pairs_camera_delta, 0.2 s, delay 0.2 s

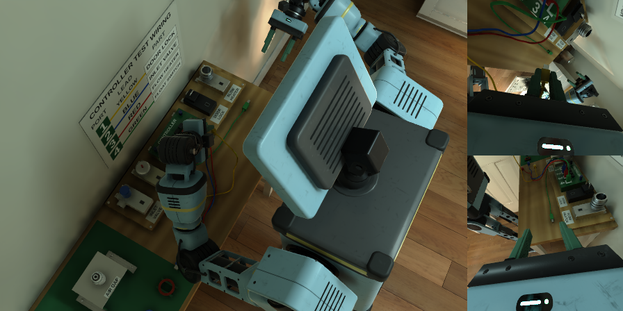R 126 -319 1507, -43 88 21, -86 -47 19, 56. L -67 -65 1360, 34 -26 91, -5 -97 -25, 17. Base. Camera 1421, 1 -38 -92

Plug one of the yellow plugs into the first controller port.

R: position x=+0 y=+0 z=+0 | L: position x=-56 y=+46 z=-27 rotation rx=-14.1 ry=+6.1 rz=-31.8 grip=-17 | base forward=+0 left=+0 turn_left=+0.0
